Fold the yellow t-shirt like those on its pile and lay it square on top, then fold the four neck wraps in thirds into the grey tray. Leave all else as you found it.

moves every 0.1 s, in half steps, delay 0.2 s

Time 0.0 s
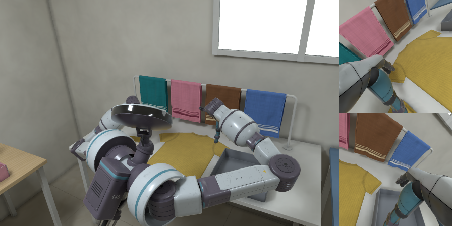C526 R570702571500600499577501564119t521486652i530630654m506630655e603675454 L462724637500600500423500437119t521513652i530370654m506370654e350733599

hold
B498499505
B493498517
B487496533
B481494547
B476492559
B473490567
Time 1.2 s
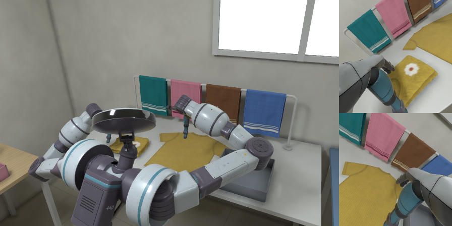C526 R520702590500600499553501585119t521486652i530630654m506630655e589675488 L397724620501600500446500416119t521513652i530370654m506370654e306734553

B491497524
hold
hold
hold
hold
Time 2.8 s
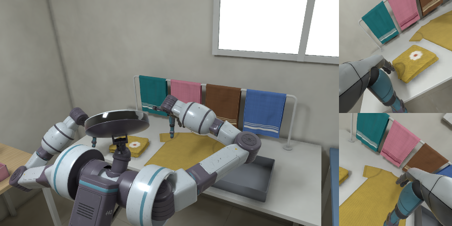C526 R502703593500600499545501589118t521489653i530626655m506628654e580675501 L380724611500600500456500410118t522511653i530374655m506372654e291731532

R470516496t500511500i500490500m500489500 L552502527500494500500t500489500i500510500m500511500
R470516498t500510500i500490500m500489500 L550502527502494498500t500490500i500510500m500511500
R472514498t500510500i500489500m500490500 L547502525502494498500t500490500i500511500m500511500
R474514496t500511500i500489500m500490500 L545502523502494498500t500489500i500511500m500511500e506434536
R478514497t500510500i500489500m500489500 L539500520502496498500t500490500i500511500m500511500e506444530
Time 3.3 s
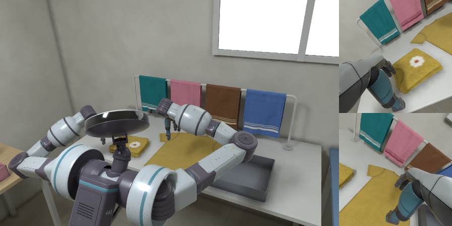C526 R495706593500600499545501589084t522506653i530610655m506610654e577677505 L391724617499600499461499408084t522494653i530390655m506390654e289715542

R482514497500502500500t500510500i500490500m500489500 L533502518502496498500t500490500i500510500m500510500e516480529
R482512499t500509500i500495500m500495500 L531502518500496498500t500491500i500505500m500505500e526518532
R482512499t500507500i500495500m500495500 L531504518500496498500t500493500i500505500m500505500
R482514499t500502500i500496500m500496500 L535504520502496498500t500498500i500504500
R474520496t500499500i500498500m500499500e489504513 L550506527500494500500t500501500i500502500m500501500
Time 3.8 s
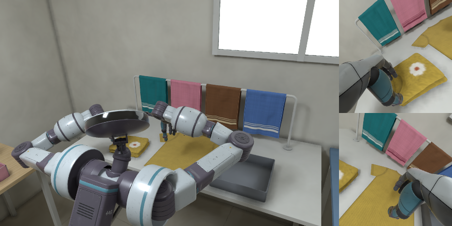C526 R489710592500600499545501589053t522521653i530594655m506595654e574678509 L401725623500600499465499406053t522479653i530406655m506406654e293706551

R466526494t500506499i500495499m500498499e483506519 L566508534500492500500t500494499i500505499m500502499
R464528496t500502500i500499500m500499500e481508521 L572510538502490500500t500498500i500501500m500501500
R466530496t500503500i500498500m500498500 L572510536502490500500t500497500i500502500
R464530496502500500500t500498500i500502500m500500501 L570508536502492500500t500502500i500498500
R466530494t500499500 L570508536502492500500
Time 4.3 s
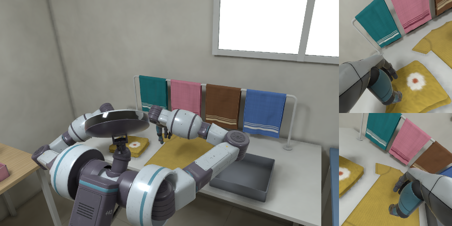C526 R481716591500600499546501589043t522527653i530589654m506591654e570680513 L416727631500600500471500404043t522473653i530411654m506409654e311721565

R466530494 L568510536502490502500
R468532494500502500500 L570512536502490500500
R470532496 L570516536502490500500
R468532496e483508517 L568518536500490500500
R470534494e487486513 L566520536502490500500
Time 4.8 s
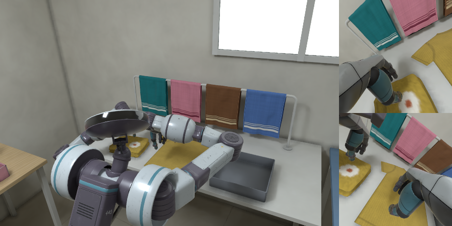C526 R473723589500600500546500589045t522526653i530591654m506591655e565685519 L433729639500600500479500402045t522475653i530409654m506409654e334729577

R470534494e487478513 L566524534502490500500
R472532494e483492515 L566526534502492500500
R474534494e483512515 L566530536502492500500
R474536494e485520513 L564530536502490500500
R476538495e483522513 L562532534502490500500
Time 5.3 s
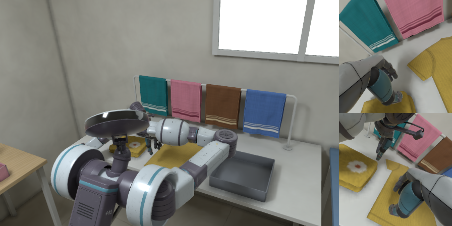C526 R464733588501600500546500589045t522525653i530591654m506591655e560683523 L453735650500600499488499401046t522475653i530409654m506409654e355733584

R480534495e483520511 L556528531502490498500
R482530495e485522509 L550528527502492498500
R484526497e490516507 L541524522502494500500
R488522497e492512506 L533520518502494500500
R492516498e498508502 L525514516
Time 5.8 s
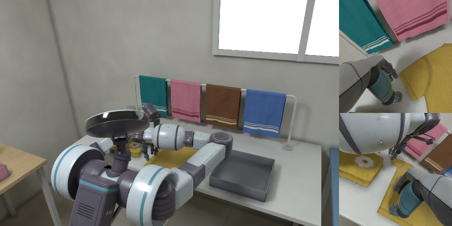C526 R458742586500600500546500589045t522525653i530591654m506591655e556689527 L469743659500600499497499400046t522475653i530409654m506409654e372734587

R494512498 L517512509
hold
hold
hold
L500500500
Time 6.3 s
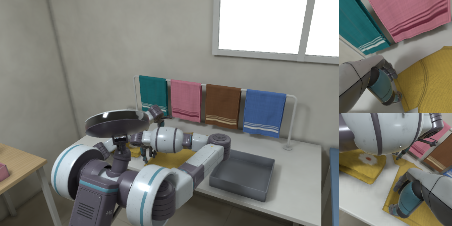C526 R456746586500600500546500589045t522525653i530591654m506591655e554691528 L475746662499600500500500400046t522475653i530409654m506409654e379735588

L500500500500498500500e494490504
Le481470513
L500498502e471452518
Le467444520
Le469442518
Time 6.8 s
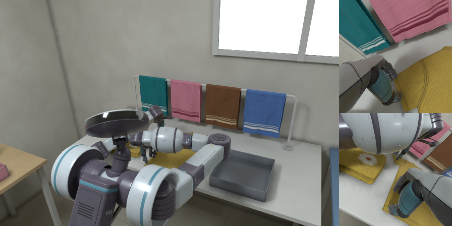C526 R456746586500600500546500589045t522525653i530591654m506591655e554691528 L475747662499600500500500400046t522475653i530409654m506409654e377732589

Le471442516
Le473440516
Le475440515
Le479440513
Le483440511
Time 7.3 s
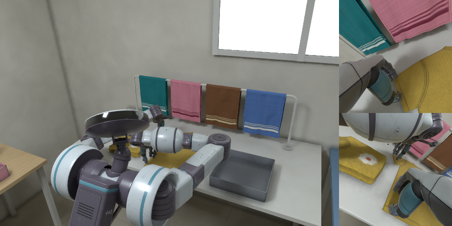C526 R456746586500600500546500589045t522525653i530591654m506591655e554691528 L475746662499600501500501400046t522475653i530409654m506409654e370716594

Le486452507
hold
hold
R500504502 L500504500
R500508504 L500508500
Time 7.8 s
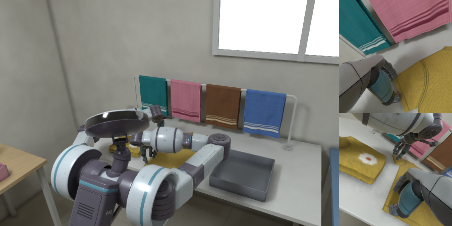C526 R456746586500600500546500589045t522525653i530591654m506591655e554691528 L475746662499600501500501400046t522475653i530409654m506409654e366703597

R500512504 L502512500
R500514504 L502514500
R500516504 L502514500
R500514504 L502514500
R500512502 L504514500
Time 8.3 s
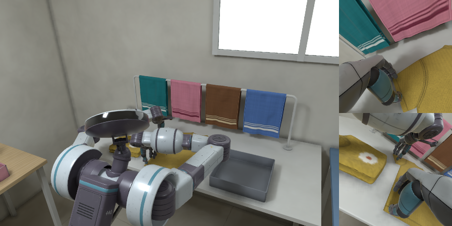C526 R456749587500600500546500589045t522525653i530591654m506591655e554692528 L475749662499600500500500400046t522475653i530409654m506409654e366705596

R500508502 L502510500
R500506502 L502504500
hold
hold
Rm500500499
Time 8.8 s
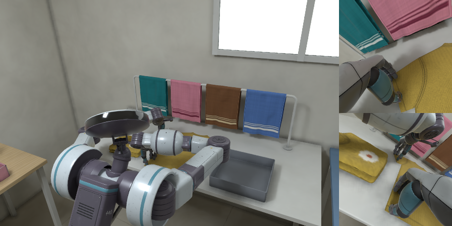C526 R456751587500600500546500589045t522525653i530591654m506591655e554694528 L476751662499600500500500400046t522475653i530409654m506409654e367706596

Rt500502500i500499500m500497499 L500502500t500498500i500501500m500501500
R502502502t500505500i500496500m500495500 L500504498t500495500i500504500m500505500
R502504504 L500506496
R504504506t500504500i500496500m500496500 L500506494t500496500i500504500m500505500
R504504506t500504500i500496500m500495500 L500506494t500496500i500504500m500505500
R504504506t500504500i500496500m500495500 L498506494i500504500
R504504506t500504500i500496500m500495500 L498506494t500497500i500504500m500504500e494496500
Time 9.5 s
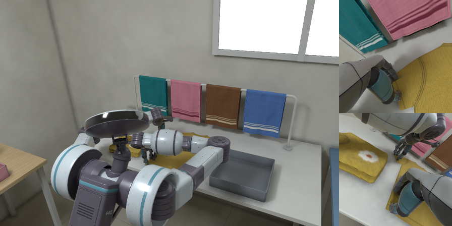C526 R456752588500600500546500589036t521530653i530587654m506586655e554695528 L476751661500600500500500400036t522471653i530413654m506414654e367706596

R504504506t500504500i500496500m500495500 L498506496t500497500i500504500m500504500
R504504506t500504500i500496500m500495500 L500506496t500497500i500504500m500504500
R504504506t500505500i500496500m500495500 L500506494t500497500i500504500m500504500
R504504508t500505500i500496500m500495500 L498506494t500497500i500504500m500504500
R504504508t500505500i500496500m500495500 L498506494t500497500i500504500m500504500
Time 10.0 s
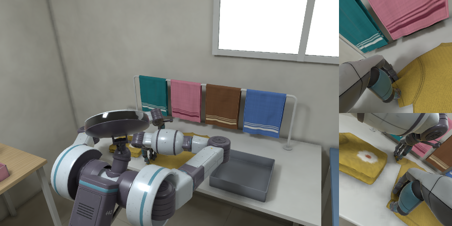C526 R457752589500600500546500589025t521534653i530580654m506578655e554695527 L476751660500600500500500400024t522465653i529419654m506421654e366706596

R504504506t500505500i500496500m500495500e502494500 L498506494t500497500i500504500m500504500
R504504506t500505500i500496500m500494500 L498506494i500504500m500504500
R506504506t500505500i500495500m500494500 L498506496t500497500i500504500m500504500
R504504506t501505500i500495500m500494500 L498506496i500504500m500504500
R504504506t501506500i500495500m500494500 L498506494t500497500i500504500m500504500
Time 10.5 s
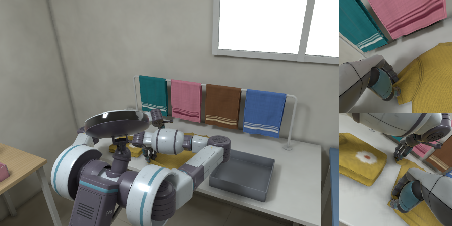C526 R458752591500600500546500589011t521541653i529574654m506571655e554694527 L476751658500600501500501400013t522460653i529425654m506428654e365706596

Rt500506500i500495500m500494500 Lt499497500i500504500m500504500
Rt500506499i500495500m500495499 Li500504500m500504500
Rt500503499i500494500 Lt500497500i500505500m500504500
Ri500493499m500498499 Lt500497500i500505500m500504500
Rt501509498i500495498m500496498 Lt500496500i500505500m500504500
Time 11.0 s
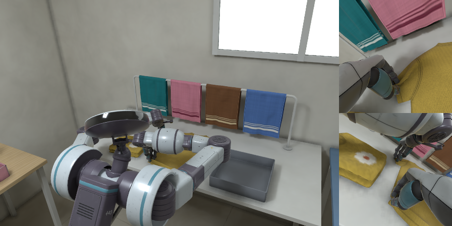C526 R458751592500600500546500589000t521546654i530568655m506564656e554694527 L476751657500600501500501400003t521456653i529431654m506434654e365706596

Rt502519494i500490495m501493496 L500506500t500495500i501506499m500504500
Rt503528490i499485493m501490495
Rt503530488i499482492m501489494 Lt500493498i500506498m500502499
Lt501483494i499513495m500506497
Lt503474490i498519492m501509495
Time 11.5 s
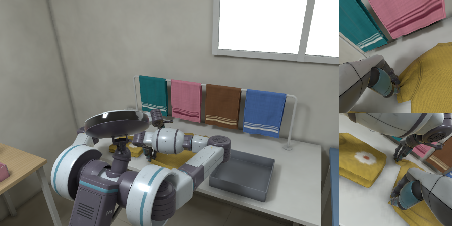C526 R458752592500600500546500589000t521547654i530566655m506562655e554694527 L476751657500600500500500400000t521455654i531435655m506438655e365706596

Lt503472489i498520492m501509495
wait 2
Lt504471489
hold
R502502500 L500502502
R504498500502500502500 L502498500502504502500i501520492m501508496
R504494500504500506500m501491496 L506488498502506504500
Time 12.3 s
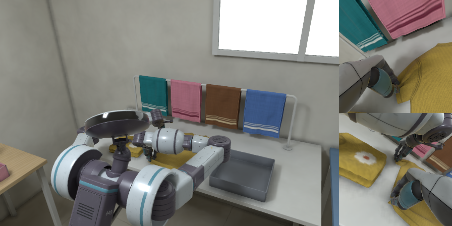C526 R458752592500600500546500589000t522547654i531566655m506561654e554694527 L476751657500600500500500400000t520455654i528436655m506440654e365706596

R506490496504500508500 L508478494504508506500
R508484494506500508500 L515470491504510508500
R510480495505500510500 L517466489503512510500e518474507
R514480493505500512500 L521462489505514512500e520472507
R517480491507500512500 L525462487505514512500e526472508
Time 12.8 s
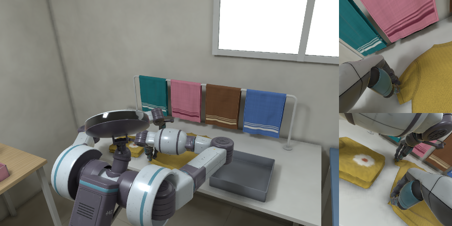C526 R459749591495600503546500589000t522547654i531566655m506561654e558694524 L478747656496600503494502400000t521456654i530437655m507440654e367704597

R517480491507500512500 L529464486503514512500
R517480491507500512500 L529464486503514512500
R519482491507500514500 L531466484503514512500
R519484489505500512500 L533468482503514512500
R521486489505500512500 L535470482503514514500
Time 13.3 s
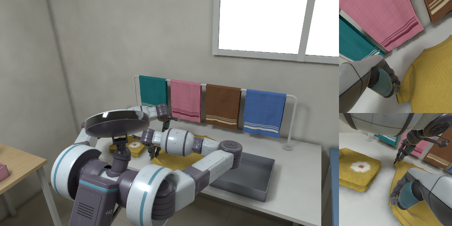C526 R463744590485599508546500589000t522547654i531566655m506561654e566696516 L483738653486599508482505402000t522456654i530437655m507440654e373697599

R521486489507500512500e534504460 L535472480503514514500
R523486487507500514500 L537476480501514514500e540474504
R523488487507500514500 L539478480501514514500e542476503
R523490487505500512500 L541482478501514512500e542480501
R523492487507500512500 L541486478501514512500e542480501
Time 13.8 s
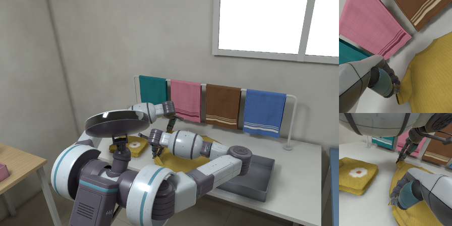C526 R468739587472595515547500588000t522547654i531566655m506561654e576698506 L493729648474596513467504406000t522455654i530437655m507440654e384691600

R523494487507500512500 L539490478501514514500
R525498487505500512500 L539494478501512514500
R521496489505500512500 L539494480501512512500
R519498491505500510500 L533498482501510510500
R514500493504500508500 L523500487500508508500
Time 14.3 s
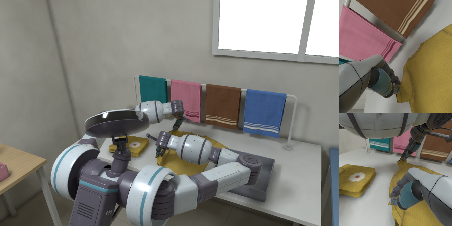C526 R474737584462590520547500588000t522547654i531566655m506560654e583701493 L503725643464591519455501411000t522455654i530437655m507440654e396686600

R508500494504500506500 L517502491500506506500
R504500496 L508502496
L504500498
hold
hold
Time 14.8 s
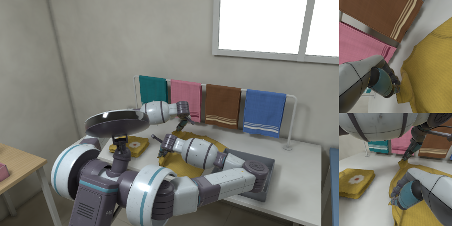C526 R477737582456586524547500588000t522547654i531566655m506560654e587704485 L509725639459589522450498414000t522455654i530437655m507440654e403685599

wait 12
R502500500502500504500 L502500498500502502500
R504500498504500508500 L504502498500502504500
R504502494505500510500 L508502498502502504500
R504502492509500515500 L510502497502502506500
R504502492511500519500e515526453 L510502497502504508500
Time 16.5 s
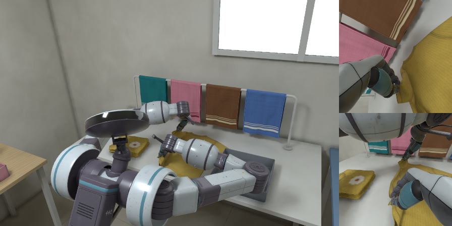C526 R477737582453585525547500588000t522547654i531566655m506560654e588705483 L509725639458588522449497414000t522455654i530437655m507440654e403685599

R506500492513500523500e515524445 L512502497502504508500e520488499
R506500492513498523500 L514502495502504508500
R509502490513500523500 L514502495502504508500
R507504490513500523500 L512504497500504508500
R506504492513500523500 L512504497500504508500
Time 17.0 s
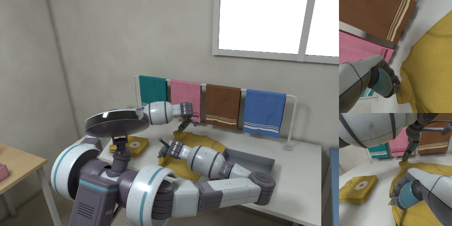C526 R478736580440573532547500589000t522547654i531566655m506560654e591712471 L512726638453585525447495416000t522455654i530437655m507440654e408683598

R506504494513500525500 L512504495501506510500
R504504492513500525500 L514504495501504510500
R504502492513500523500 L514502495502504508500
R504504492513500523500e497532456 L514502495502504508500
R506504492513500523500e495534454 L512502497502504508500
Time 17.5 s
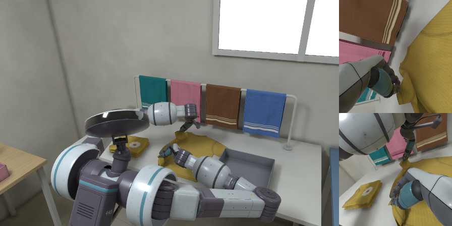C526 R479736579426555539547500588000t522547654i531566655m506560654e592721457 L516727637447581527444491418000t522455654i530437655m507440654e414682597

R504504492513500523500 L512502497502504508500
R504504494511500521500 L512502497502504508500
R504504494509500519500 L510504497502504506500
R502502496507500514500 L506502498500504504500
R500502498505500510500 L504502498500502504500
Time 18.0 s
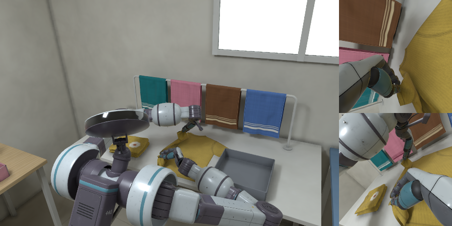C526 R480736577417535544547500589000t522547654i531566655m506560654e590731446 L519727636442576530442488420000t522455654i530437655m507440654e420681596

hold
hold
hold
hold
hold
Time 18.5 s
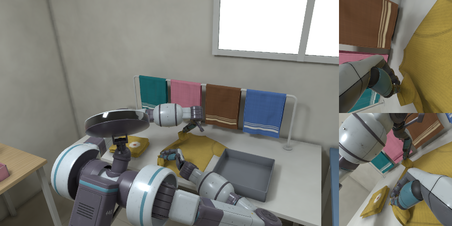C526 R480736576415526545547500589000t522548654i531566655m506560654e588736443 L520727636441574531441486421000t522455654i530437655m507440654e422681595

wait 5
R502500498 L504500498
R504500498502502502500 L506502496500502502500
R504502496 L510506495498504504500
R504502494500502502500 L514508495498504506500
R506502494500502502500 L518508493500504506500
R508504494502504502500 L519510491500504506500e520496493
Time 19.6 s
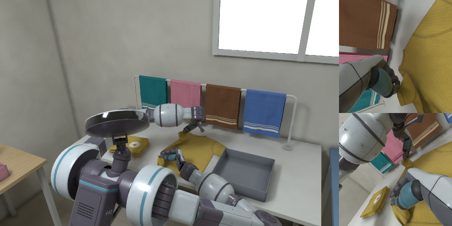C526 R480736576415525546547500588000t522548654i531566655m506560654e588737441 L521728636440574532440485421000t522455654i530437655m507440654e423681595

R508504492502504502500 L521512491498506506500e527496492
R508504492502504502500 L521512491498506508500
R508504494502504502500 L521512491498506508500
R506508494502504502500 L519516491498506506500
R508504494502504502500 L518514495498504506500
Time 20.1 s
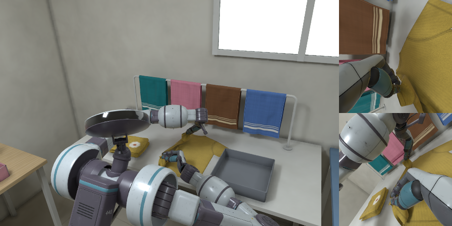C526 R482736575416524548550500587000t522548654i531566655m506560654e587739437 L526730634437571533438480424000t522455654i530437655m507440654e429681593

R506506494502504504500 L518516493498504506500
R506504494 L519516491500506506500
R506506494502504502500 L516516493500504506500
R508506494 L514516493500502504500
R506508492500504502500e499506488 L514518495500502504500
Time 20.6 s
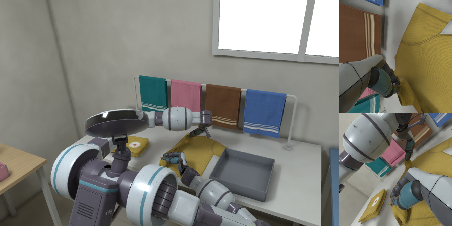C526 R484738573417521552553500585000t522548654i531566655m506560654e585743433 L531734632434567534436475427000t522455654i530437655m507440654e436683590

R506506494500504502500 L514520495500504504500
R506506494502504502500 L514520493500504506500
R506506494502504502500 L514518495500502506500e523500487
R506508494502504502500 L514518493498502504500
R506506496 L512516495498502502500
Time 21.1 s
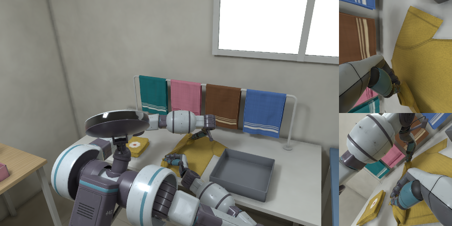C526 R487740572419519555556500583000t522548654i531566655m506560654e583745429 L535740630432564536435471430000t522455654i530437655m507440654e441685588

R504506496500502500500 L508518496500502502500
R502504498500502500500 L506512498500502502500
R500504498500502502500 L504508498500502502500
hold
R500500500
